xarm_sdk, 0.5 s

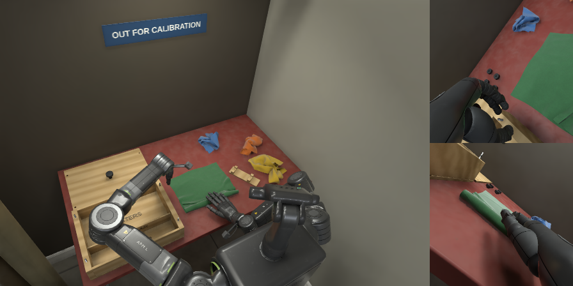R 384 -91 835, 42 6 -91, 90 12 42, 30, tips 55 103 75, 27 144 97, 4 153 102, -17 144 97, -39 123 85. L 547 90 1023, -8 3 -100, -90 42 8, 24, tips 15 -27 124, 24 -67 125, 7 -67 125, -10 -40 66, -21 -39 59. Base. Camera -194 369 2026, 60 -40 -69, -49 -87 9
right.set_servo_cartesian([383.7, -90.6, 835.0, 155.2, -0.5, 97.8])
right.set_gripper_position(270)
right.move_thumb(55.1, 103.1, 74.8)
right.move_index(26.7, 143.8, 96.7)
right.move_middle(4.5, 153.4, 102.2)
right.move_ring(-17.5, 144.5, 97.3)
right.move_little(-39.5, 122.9, 84.9)
left.set_servo_cartesian([547.3, 90.2, 1022.9, 175.2, -0.2, -115.0])
left.set_gripper_position(217)
left.move_thumb(14.9, -27.2, 124.2)
left.move_index(23.8, -66.6, 125.1)
left.move_middle(6.5, -66.7, 125.0)
left.move_ring(-9.8, -40.2, 66.2)
left.move_little(-21.0, -38.9, 59.4)
base.move(0.0, 0.0, 0.0)

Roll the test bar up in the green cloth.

right.set_servo_cartesian([383.9, -90.7, 828.1, 155.2, -0.6, 97.7])
right.set_gripper_position(271)
right.move_thumb(55.5, 103.5, 74.5)
right.move_index(26.4, 143.4, 96.3)
right.move_ring(-17.4, 144.4, 97.4)
left.set_gripper_position(216)
left.move_thumb(14.7, -26.8, 124.4)
left.move_index(23.7, -66.5, 125.1)
left.move_middle(6.5, -67.3, 125.3)
left.move_ring(-9.9, -40.4, 65.4)
left.move_little(-20.8, -39.0, 59.6)
